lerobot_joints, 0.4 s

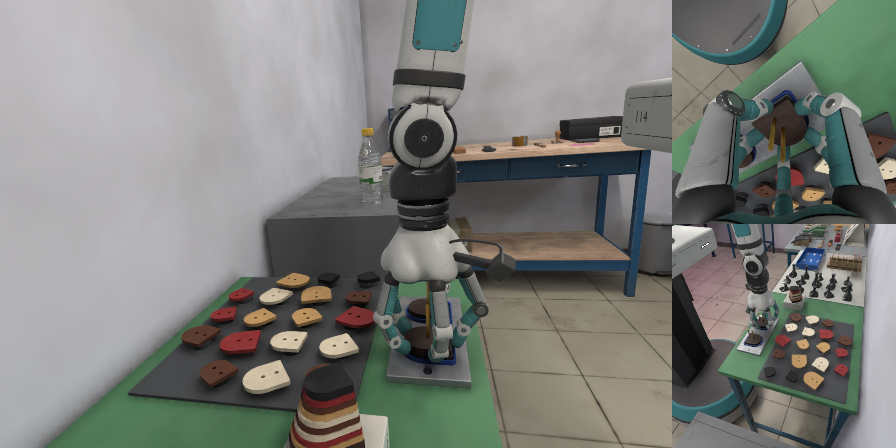R joints -6 39 131 -1 10 8, 423 36 26, 0 0 -100, 100 -3 0, 52, tips 0 -34 146, 32 -10 146, 20 28 146, -20 27 146, -33 -11 146. Torso joints 651. Base. Camera 417 496 303, 23 -94 -26, -97 -21 -9
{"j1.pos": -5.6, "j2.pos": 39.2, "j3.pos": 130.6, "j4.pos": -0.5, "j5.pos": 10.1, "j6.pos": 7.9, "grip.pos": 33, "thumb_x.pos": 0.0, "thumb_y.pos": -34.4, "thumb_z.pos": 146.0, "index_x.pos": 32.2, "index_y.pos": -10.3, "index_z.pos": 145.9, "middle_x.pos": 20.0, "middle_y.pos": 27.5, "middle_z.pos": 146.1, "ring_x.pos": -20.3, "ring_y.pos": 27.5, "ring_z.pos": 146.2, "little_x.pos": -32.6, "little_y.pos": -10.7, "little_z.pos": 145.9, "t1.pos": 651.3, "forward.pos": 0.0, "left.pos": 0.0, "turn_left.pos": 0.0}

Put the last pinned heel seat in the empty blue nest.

{"j1.pos": -5.6, "j2.pos": 39.4, "j3.pos": 130.6, "j4.pos": -0.5, "j5.pos": 10.0, "j6.pos": 7.9, "grip.pos": 34, "thumb_x.pos": 0.0, "thumb_y.pos": -35.5, "thumb_z.pos": 146.0, "index_x.pos": 33.2, "index_y.pos": -10.4, "index_z.pos": 145.9, "middle_x.pos": 20.0, "middle_y.pos": 28.6, "middle_z.pos": 146.1, "ring_x.pos": -20.4, "ring_y.pos": 28.5, "ring_z.pos": 146.2, "little_x.pos": -33.7, "little_y.pos": -10.7, "little_z.pos": 146.0, "t1.pos": 651.3, "forward.pos": -0.1, "left.pos": 0.0, "turn_left.pos": 0.0}
